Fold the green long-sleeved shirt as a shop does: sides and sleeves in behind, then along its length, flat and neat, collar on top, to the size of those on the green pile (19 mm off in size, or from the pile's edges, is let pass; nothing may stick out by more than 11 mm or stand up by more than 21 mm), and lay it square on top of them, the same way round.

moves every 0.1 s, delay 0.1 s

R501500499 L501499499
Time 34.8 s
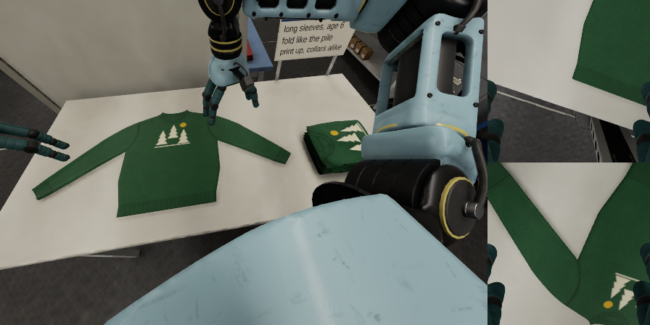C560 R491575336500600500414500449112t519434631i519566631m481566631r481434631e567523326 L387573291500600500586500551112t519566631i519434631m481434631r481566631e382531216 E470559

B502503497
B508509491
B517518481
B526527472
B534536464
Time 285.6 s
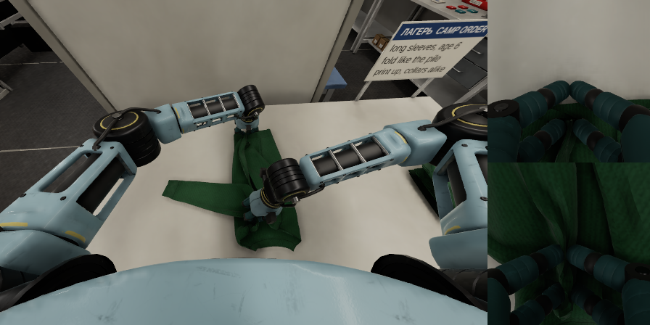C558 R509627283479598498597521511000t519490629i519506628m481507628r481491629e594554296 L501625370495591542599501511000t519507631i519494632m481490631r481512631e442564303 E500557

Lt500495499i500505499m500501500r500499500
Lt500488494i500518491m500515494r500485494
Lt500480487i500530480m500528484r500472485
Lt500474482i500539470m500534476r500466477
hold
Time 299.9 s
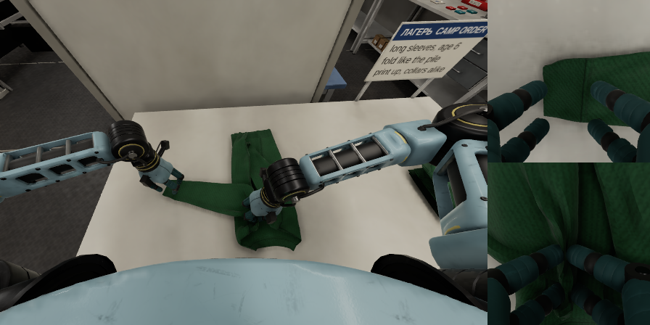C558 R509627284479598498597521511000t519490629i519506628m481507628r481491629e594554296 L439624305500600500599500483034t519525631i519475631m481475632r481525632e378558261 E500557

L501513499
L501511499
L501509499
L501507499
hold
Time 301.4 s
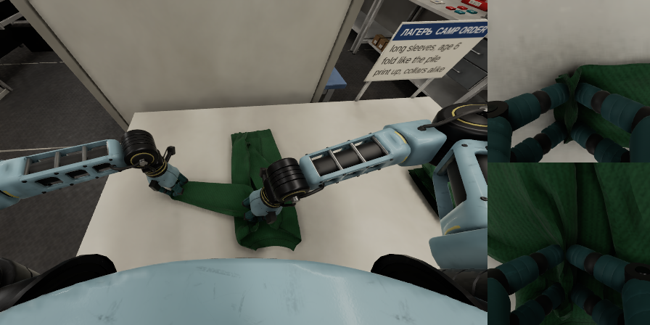C558 R509627284479598498597521511000t519490629i519506628m481507628r481491629e594554296 L441630305500600500599500485001t519510628i519493626m481492627r481509627e379561263 E500557

L504502499t500487495i500518491m500520490r500479489
L504502499t500486494i500519490m500521489r500478488
L504502498t500484492i500523487m500525486r500475485
L504502498t500482491i500525485m500527483r500472483
Li500526484r500472482
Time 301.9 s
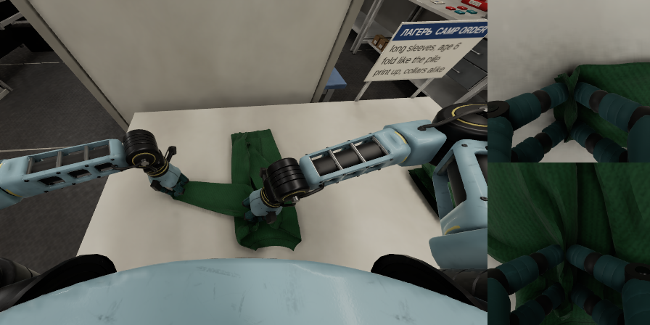C558 R509627284479598498597521511000t519490629i519506628m481507628r481491629e594554296 L442630305500600500599500485001t519510628i519493627m481492628r481508628e379561264 E500557

Lt500482490
Lm500528482
Lr500471482
L501502499
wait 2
L502497500t500481490
L504491501500499500500
L506484502500498500500
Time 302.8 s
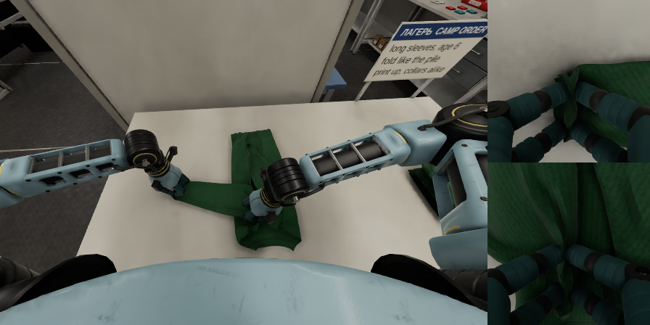C558 R509627284479598498597521511000t519490629i519506628m481507628r481491629e594554296 L443630305500600500599500485000t519510628i519493627m481492628r481508629e380561264 E500557

L508477503501497500500r500471481
L510472504500496500500
L512470506500496500500
L514471507500495500500
L515472507500494500500
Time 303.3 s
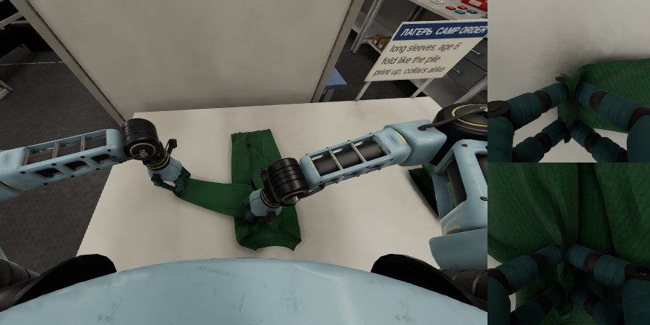C558 R509627284479598498597521511000t519490629i519506628m481507628r481491629e594554296 L446622306500600500599500489000t519510629i519493627m481492628r481508629e381560267 E500557

L516474507500493500500
L517475508500493500500
L520477509500491500500e515493523
L523477510500490500500
L525478511500488500500
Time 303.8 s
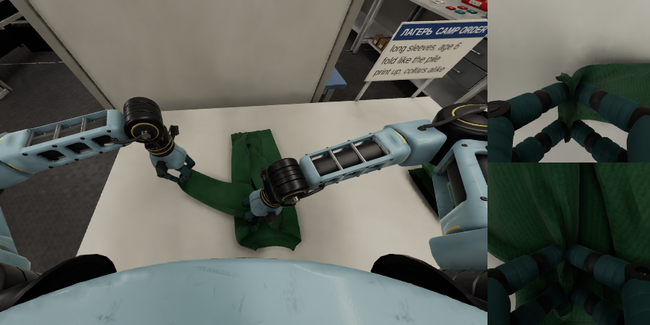C558 R509627284479598498597521511000t519490629i519506628m481507628r481491629e594554296 L452611310500600500600500498000t519510629i519493627m481492628r481508629e384558274 E500557

L528478512500487500500
L529479512500486500500
L531480513500485500500
L531483513501485500500
L532485513501484500500
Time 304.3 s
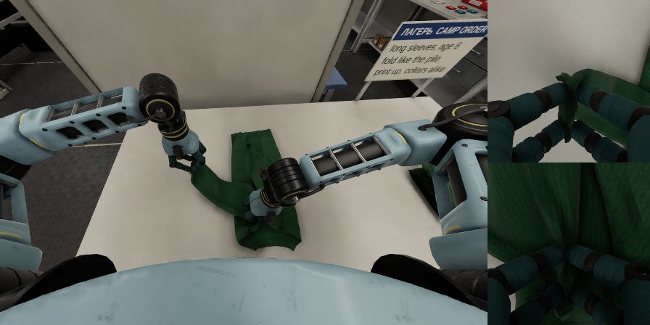C558 R509626283479598498597521511000t519490629i519506628m481507628r481491629e594554296 L462603315500600499599500515000t518510629i519493627m481492628r481508629e393555284 E500557

L532489513501484500500
L531491513501484500500
L530495513501485499500
L529498513501485499500
L529500513502485498500
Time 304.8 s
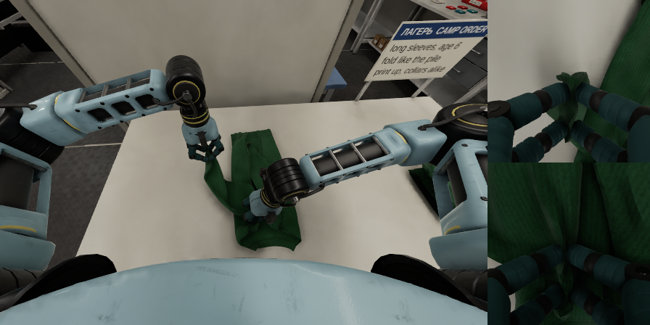C558 R509626283479598498597521511000t519490629i519506628m481507628r481491629e594554296 L474599320499600500594501535000t518510629i519493627m481492628r481508629e404554293 E500557

L529502513502484498500
L529503513503484497500
L529504513503483497500
L529504513504483496500
L529505513504483495500
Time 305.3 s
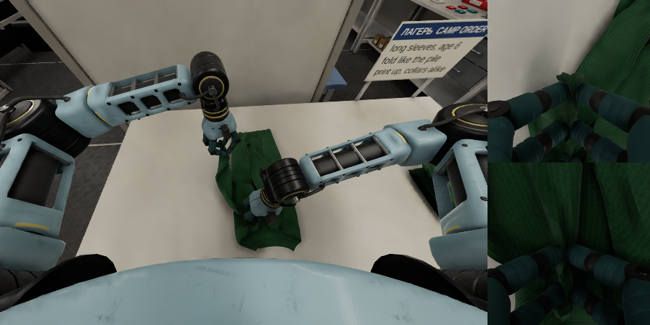C558 R509626283479598498597521511000t519490629i519506628m481507628r481491629e594554296 L485600326502600502584497554000t518510629i519493627m481492628r481508629e413554298 E500557

L529505513504484495500
L529506513503484495500
L530506513503484495500
L530507513503484494500
L530509513503484494500
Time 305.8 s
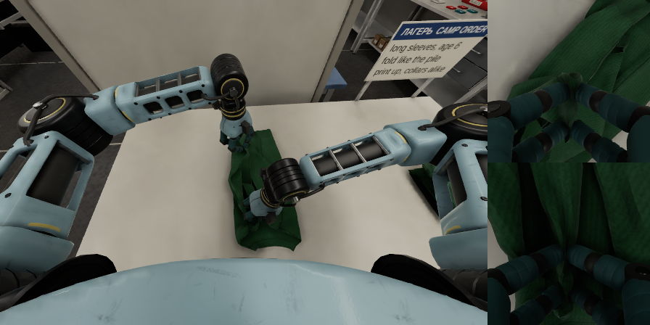C558 R509626283479598498597521511000t519490629i519506628m481507628r481491629e594554296 L497602332506600507570490571000t518510629i519494627m481492628r481508629e422556301 E500557

L530511513502485494500
L531514513502485494500
L531516513502485494500
L530517512502486493500
L527518512501487494500
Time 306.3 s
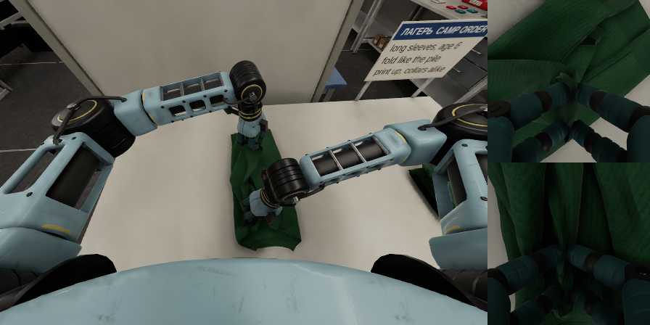C558 R509626283479598498597521511000t519490629i519506628m481507628r481491629e594554296 L509607337512599511553484584000t518510629i519494627m481492628r481508629e431559303 E500557

L522518511501489495500
L519518510501491495500
L516517510501492496500
L514517509501493496500
L513517508501493497500
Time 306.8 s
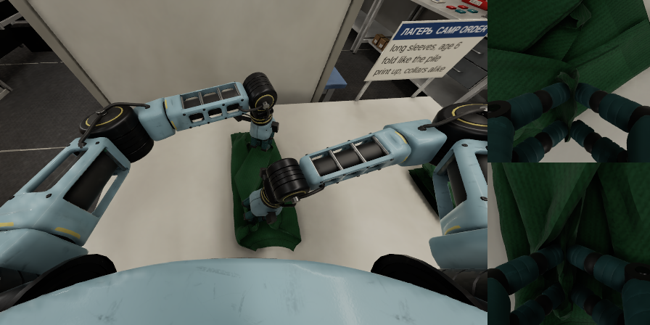C558 R509626283479598498597521511000t519490629i519506628m481507628r481491629e594554296 L518614342516598514539480590000t518510629i519494627m481492628r481508629e439562303 E500557

L511516507501494497500
L509513506
L506511504500497498500
hold
hold
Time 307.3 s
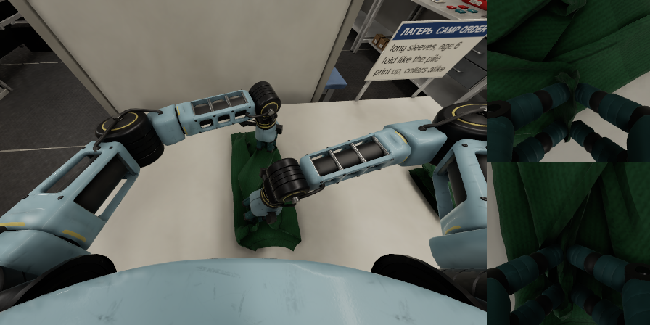C558 R509626283479598498597521511000t519490629i519506628m481507628r481491629e594554296 L523620345519597516531479593000t518510629i519494627m481492628r481507629e444565303 E500557

hold
L499500500
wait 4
L499499499
hold
hold
Ri500474483m500473482r500528482 L499499499
R500499499m500474483
Rt500515493i500479488m500479487r500523487
R501499499t500512495i500483491m500482491r500519490
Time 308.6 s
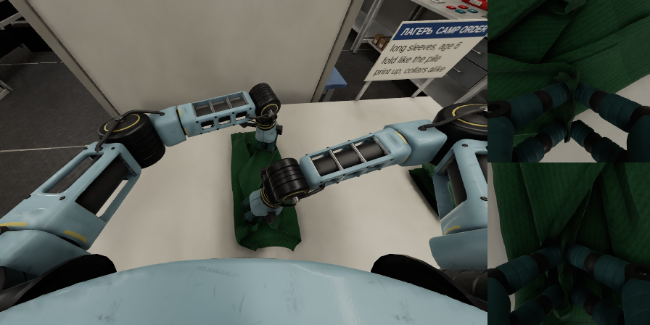C558 R509626283479598498597521511000t519490629i519506628m481507628r481491629e594554296 L523621346519597516531479593000t518510629i519494627m481492628r481507629e444566303 E500557

R502500499t500511496i500485493m500485492r500517492
R503500500t500504499i500495498m500494498r500508497
R503500500t500494502i500508502m500507502r500495502
R503500500t500491502i500512503m500511503r500490502
R503500499t500489502i500515503m500514502r500487502
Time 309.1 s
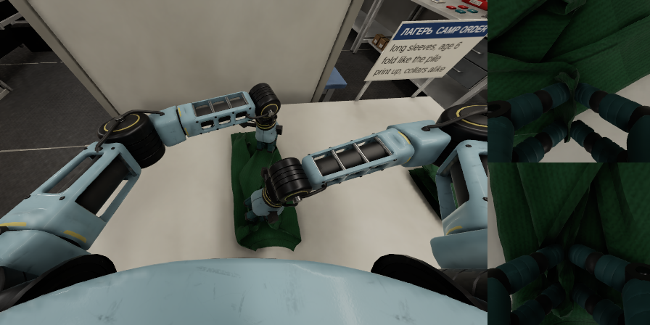C558 R510626284479598498597521511008t519486630i519511630m481512630r481489630e595554295 L523621346519597516531479593000t518510629i519494627m481492628r481507629e444566303 E500557

R503500499t500493501i500510502m500510502
R503498499t500496500m500505500r500494500
R503496499i500502500r500498500
R503492498m500501500
R503487497t500499500i500501500
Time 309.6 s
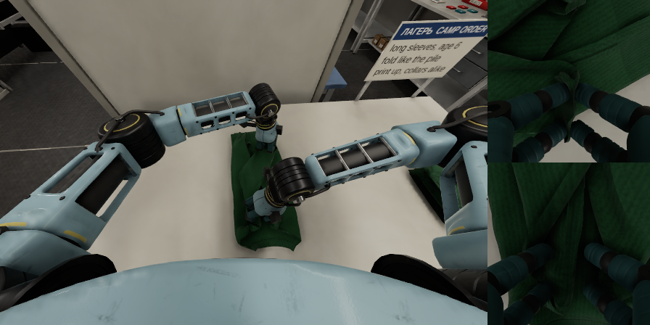C558 R512626284479598498597521511025t519479631i519521631m481521631r481479631e597553294 L523621346519597516531479593000t518510629i519494627m481492628r481507629e444566303 E500557

R503483497i500501500m500501500r500499500
R503480496
R503481497e505487496
R503483497 Le500498500
R501487497
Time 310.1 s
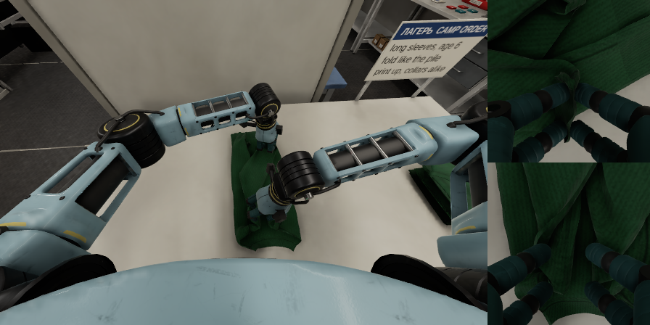C558 R513619283479598498597521511026t519479631i519521631m481522631r481478631e599550293 L523620346519597516531479593000t518510629i519494627m481492628r481507629e444565303 E500557

R500491498
hold
hold
hold
hold
R502498502498502498500t500499500i500501500m500501500 L499499499
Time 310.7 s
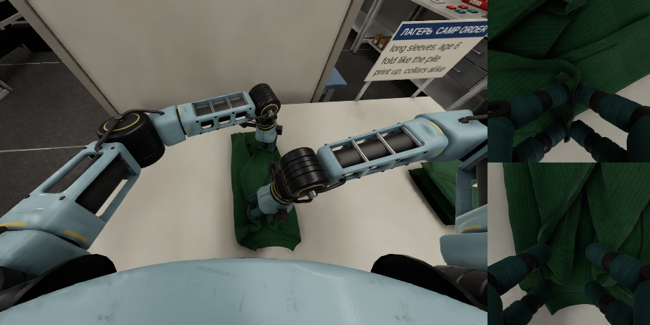C558 R514617282479598498597521511027t519479631i519521631m481522631r481478631e599547292 L523621346519597516531479593000t518510629i519494627m481492628r481507629e444565303 E500557

R505496505495503497500t500498500i500502500m500502500r500499500
R509494509492506495500
R512492512490508494500t500498500i500502500m500502500r500498500
R516491513489511493500
R518490514489512492500t500498500i500502500m500502500r500498500
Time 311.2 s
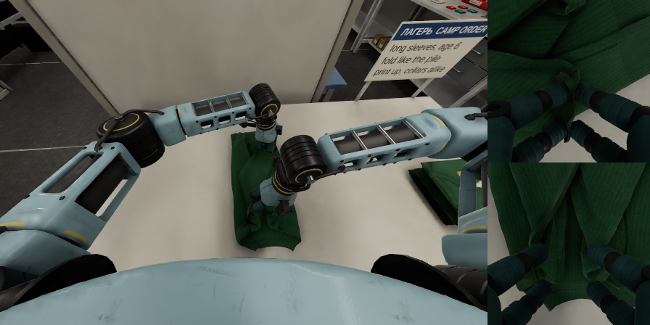C558 R517615285484598491599517503031t519476631i519523631m481524631r481477631e600546291 L522621346519597516531479593000t518510629i519494627m481492628r481507629e443565303 E500557

R520490513490513492500t500499500
R522491512492514492500t500499500
R524493511495515492500r500499500
R526494510497516492500t500499500i500501500m500501500r500499500
R530494509498518492500
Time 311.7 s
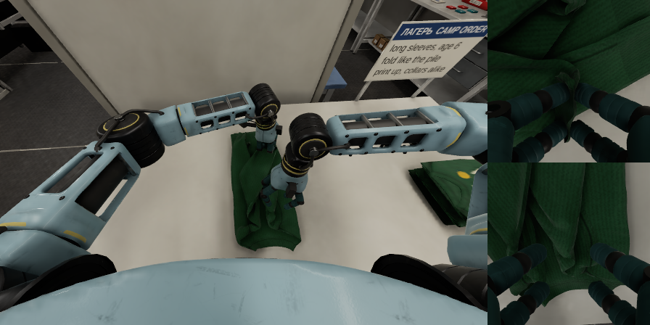C558 R525612290491598482598506483034t519475631i519525632m481525631r481475631e604545288 L522621346519597516530479593000t518510629i519494627m481492628r481507629e443565303 E500557

R534494509499520492500t500499500r500499500
R538495509499522492500
R540495509500523491500i500501500m500501500r500499500
R542496509500524491500
R543496509500524491500t500499500
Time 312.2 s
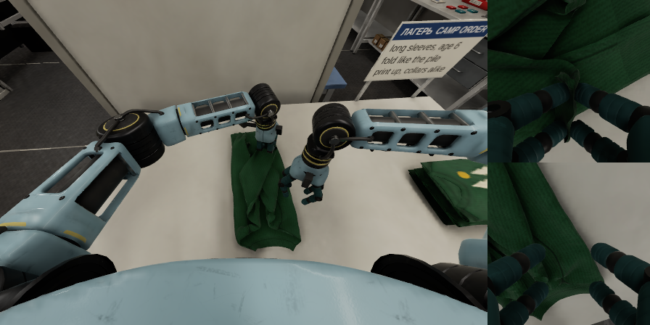C558 R539610294496598482590496457036t519474631i519526632m481526631r481474631e612544280 L522621346519597516531479593000t518510629i519494627m481492628r481507629e443565303 E500557

R542496509500524492500
R541496508500523493500
R538496507500522493500
R535497506500520493500
R530498505500517494500
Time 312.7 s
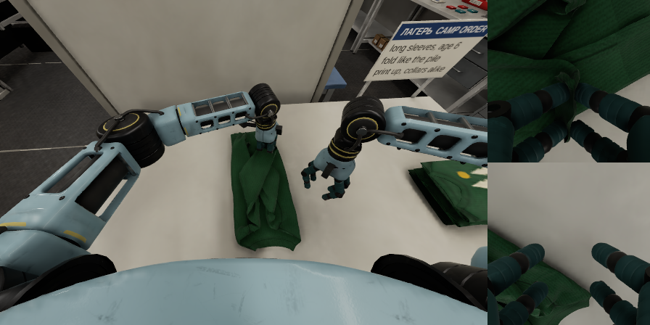C558 R557609298500598483569488429037t519473631i519526632m481526631r481474631e620546266 L522621346519597516531479593000t518510629i519494627m481492628r481507629e443565303 E500557

R525499503500514495500
R516499502
hold
R503499500
hold
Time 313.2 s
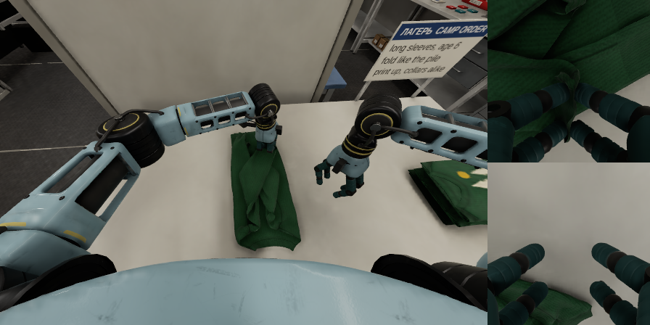C558 R563608300502598482560485421037t519473631i519526632m481526631r481474631e622547262 L522621346519597516531479593000t518510629i519494627m481492628r481507629e443565303 E500557

hold
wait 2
L497501501501498501500
L494502503501497501500
L491505506501495502500
L489506507501494503500
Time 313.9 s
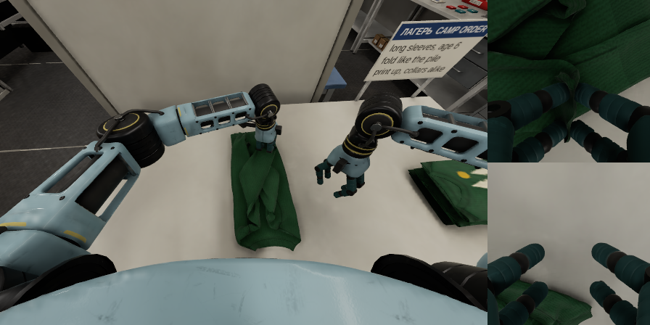C558 R564608300502598482560485421037t519473631i519526632m481526631r481474631e622547262 L522621346518597517529479593000t518510629i519494627m481492628r481507629e443565303 E500557

L489508507501493504500
L490508506501494504500
L492508505500494505500
L494508504500495506500
L496507502500495506500
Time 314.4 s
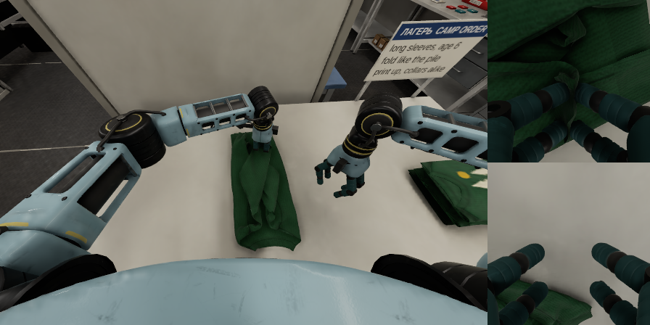C558 R564608300502598482560485421037t519473631i519526632m481526631r481474631e623547262 L518625349511598518522480595000t518510629i519494627m481492628r481507629e444566303 E500557

L497506501500496505500
L498504500500498504500
hold
hold
hold
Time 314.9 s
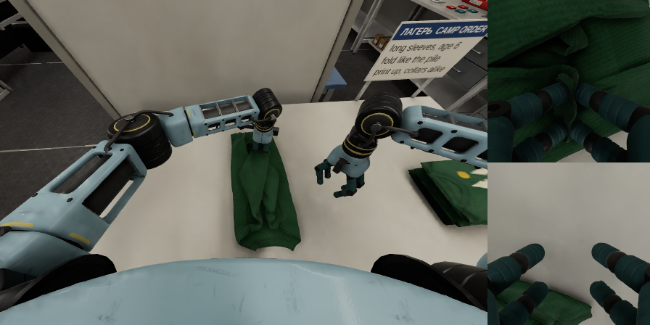C558 R564608300502598482560485421037t519473631i519526632m481526631r481474631e622547262 L517627350505598518520481596000t518510629i519494627m481492628r481507629e448565302 E500557

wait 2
L499500500r500472481
Lt501482491i500523486m500526484r500474483
Lt501485493i500519489m500522487r500478487
L500500501t501487494i500517491m500520489r500480489
L500500502t501491496i500512495m500515493r500486493
L500500502t500501500i500499501m500501500r500500499
L499500502t500508502i500489503m500491502r500510502
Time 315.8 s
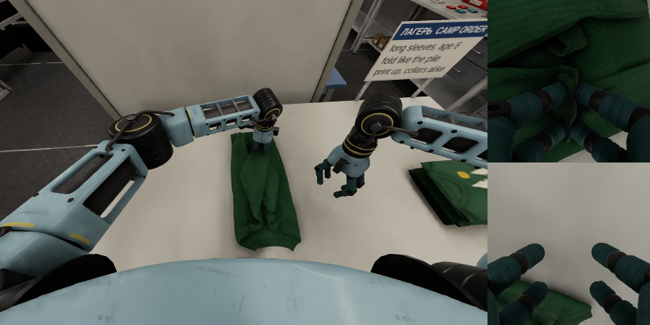C558 R564608300502598482560485421037t519473631i519526632m481526631r481474631e622547262 L517627351505598518520481596000t518510629i519493627m481492628r481508629e449565302 E500557

L499500502t500511502i500486503m500488502r500513502
L499500503t500511502i500484503m500485503r500514502
L500500503i500490502m500486502r500509501
L500500503m500487502
L500500503t500503500i500496500m500487501r500503500
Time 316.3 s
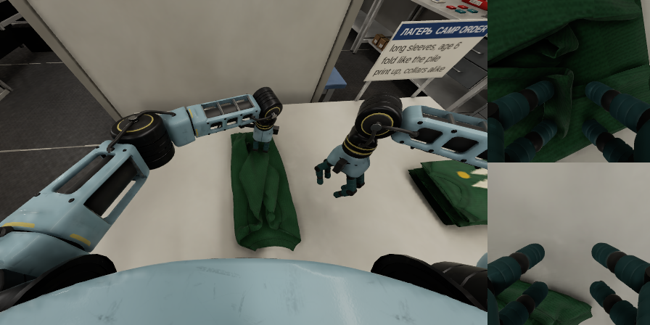C558 R564608300502598482560485421037t519473631i519526632m481526631r481474631e622547262 L517627352505598518520481596027t518522631i519478631m481480630r481522631e450565302 E500557

L499498503m500488501
L499496503501500500500t500503500i500497500m500488501r500503500
L499492503
L499488503502500500500r500502500
L499485503503500500500i500499500
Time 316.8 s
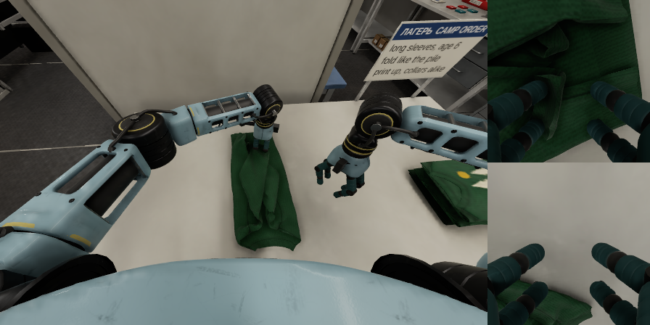C558 R564608300502598482560485421037t519473631i519526632m481526631r481474631e622547262 L518626354505598518520481596034t518525631i519475631m481469631r481525631e450565302 E500557

L498482502t500501500i500499500m500500501r500501500
L496481500503499500500m500506500r500501500
L494480497503498499500i500499500r500501500
L490479494503497498500m500506499
L487478492503497497500
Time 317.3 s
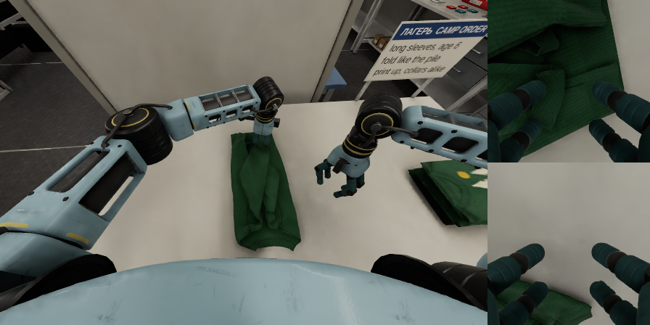C558 R564608300502598482560485421037t519473631i519526632m481526631r481474631e622547262 L517620354504597522519478596036t518526631i519474631m481470632r481526631e448562303 E500557

L486480492502497497500
L487483492501497497500
L490489494
hold
hold
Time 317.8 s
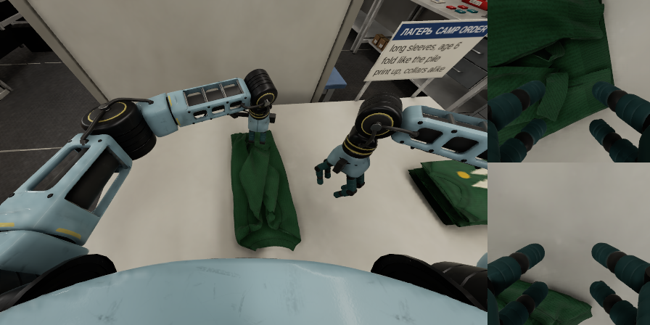C558 R564608300502598482560485421037t519473631i519526632m481526631r481474631e623547262 L513613352507597525515474595037t518526631i519473631m481473631r481526631e440560304 E500557

hold
L499499499
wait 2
B495498501
B486496502
B476493504
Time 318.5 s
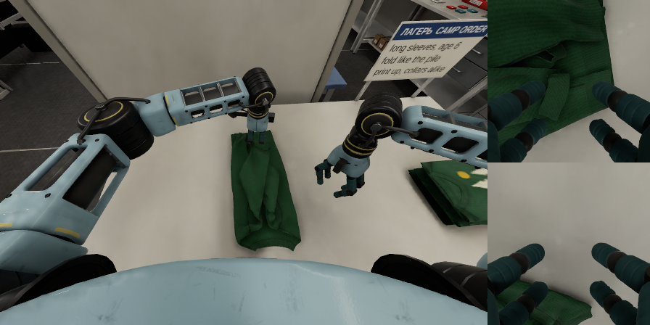C558 R564608299502598482560485421037t519473631i519526632m481526631r481474631e623547262 L512612352507597525514475596037t518526631i519473631m481473631r481526631e440559303 E500557

R500498495501501500500 L500497495501500500500 B466490505
B457486507
B450484508
B444482509
B438480510
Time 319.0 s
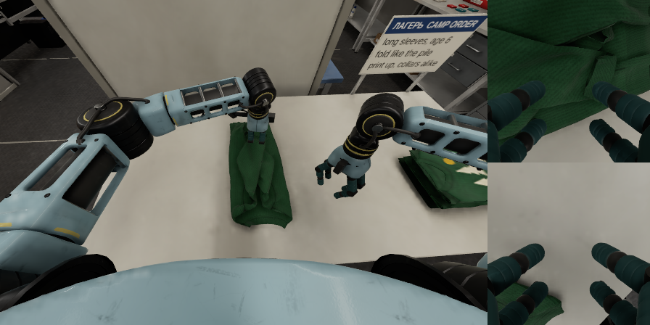C558 R564608299502598483559485421037t519473631i519526632m481526631r481474631e623547261 L512612351507597525514474596037t518526631i519473631m481473631r481526631e439559303 E500557

B434479511
B432479511
B432479510
B433479510
B436479510
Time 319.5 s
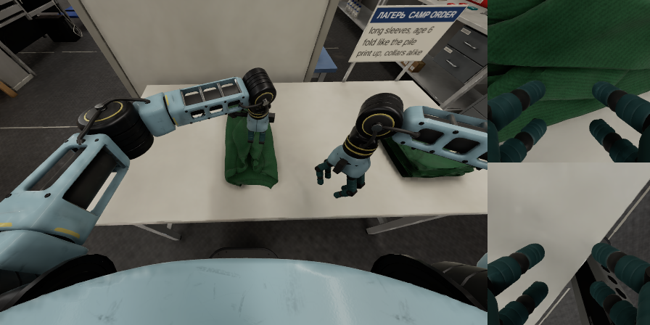C558 R564608300502599483559485421037t519473631i519526632m481526631r481474631e623547262 L512612352507596525514474595037t518526631i519473631m481473631r481526631e439559304 E500557

B440481510
B445483509
B452485508
B460487507
B469490505
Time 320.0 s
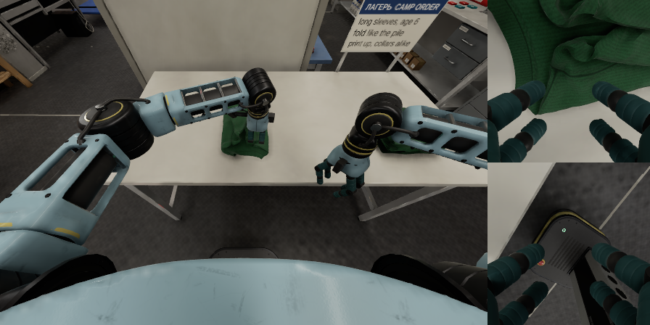C558 R564608300502599483559485421037t519473631i519526632m481526631r481474631e622547263 L512612352507596525514474595037t518526631i519473631m481473631r481526631e439560305 E500557

B479494503
B489497501
hold
hold
hold
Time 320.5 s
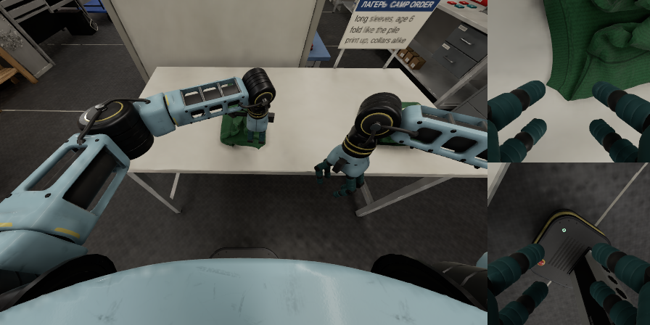C558 R564608300502599483559485421037t519473631i519526632m481526631r481474631e622547263 L512612352507596525514474595037t518526631i519473631m481473631r481526631e439560305 E500557

hold
hold
R499499498
hold
hold
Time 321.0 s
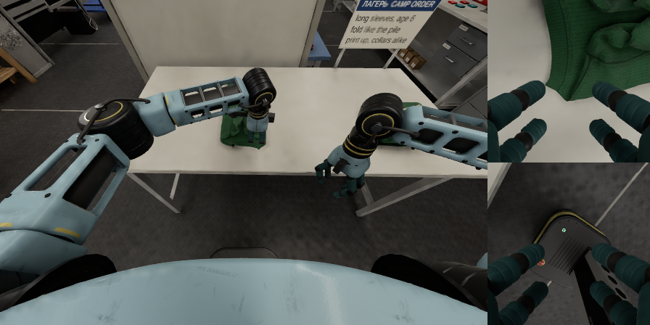C558 R564608300502599483559485421037t519473631i519526632m481526631r481474631e623547262 L512612352507597525514474595037t518526631i519473631m481473631r481526631e439559304 E500557

hold
hold
R494499506502502500500 L494498500
R488499515504504500500 L488498502501499500500
R480499526506507499500 L481497505502498500500
R474500533508509499500 L477497507502497500500
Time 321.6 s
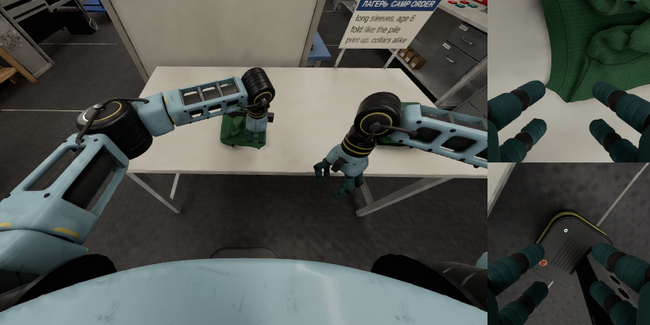C558 R562608301501599484558486419037t519473631i519526632m481526631r481474631e622547264 L511612352507596525514474595037t518526631i519473631m481473631r481526631e438559304 E500557

R469500540510510499500 L473497509502496500500
R466500545512512500500 L471497509502496500500
R464500550513513501500 L469497510503496500500
R462500553513514501500e470493538 L468497512503496500500
R461500554514514502500 L469497513504496500500
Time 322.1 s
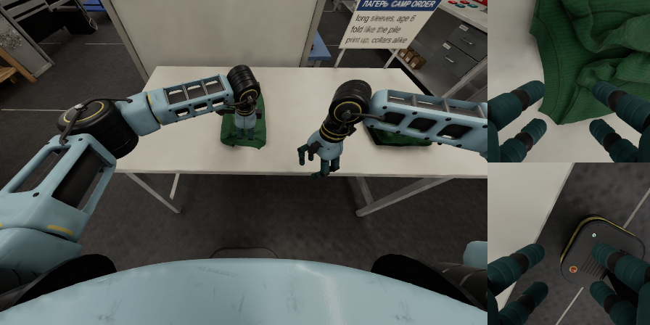C558 R552609317501600496546496411037t519473631i519526632m481526631r481474631e614545277 L501611355506596528510471595037t518526631i519473631m481473631r481526631e431559303 E500557

R461500554514514502500 L471497514504496501500
R463500552514513502500 L475497514504496501500
R466500550513512502500 L479498514503496501500
R468501548513511502500 L482499515503496500500
R469502547513511502500 L486501517503497500500
